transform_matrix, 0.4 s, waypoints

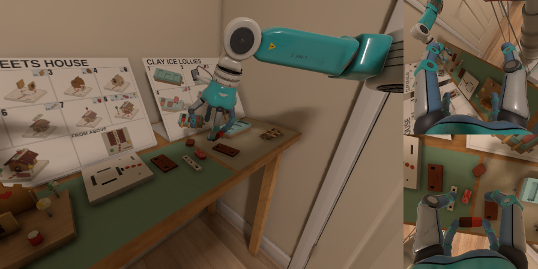R 488 -280 97, 32 10 -94, -41 -88 -24, 68, tips 0 -41 123, 40 0 123, 0 41 123, -41 0 123. L 376 117 265, -20 -82 -54, -97 25 -4, 126, tips 0 73 123, 73 0 123, 0 -73 123, -73 0 123. Base. Camera 155 -49 265, 77 -48 -43, -53 -85 0
right matrix: 0.852 -0.412 0.324 0.488 -0.464 -0.880 0.103 -0.280 0.242 -0.238 -0.940 0.097; gripper: 0.068; thumb: 0.000 -0.041 0.123; index: 0.040 0.000 0.123; middle: 0.000 0.041 0.123; ring: -0.041 0.000 0.123
left matrix: -0.167 -0.967 -0.195 0.376 -0.516 0.254 -0.818 0.117 0.840 -0.036 -0.541 0.265; gripper: 0.126; thumb: 0.000 0.073 0.123; index: 0.073 0.000 0.123; middle: 0.000 -0.073 0.123; ring: -0.073 0.000 0.123
base: 0.000 0.000 0.000

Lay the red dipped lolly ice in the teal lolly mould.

right matrix: 0.461 -0.825 0.327 0.510 -0.853 -0.514 -0.094 -0.340 0.245 -0.235 -0.941 0.097; gripper: 0.064; middle: 0.000 0.037 0.122; ring: -0.036 0.000 0.123
left matrix: -0.168 -0.966 -0.195 0.376 -0.516 0.254 -0.818 0.118 0.840 -0.037 -0.541 0.265
base: 0.000 0.000 -0.001
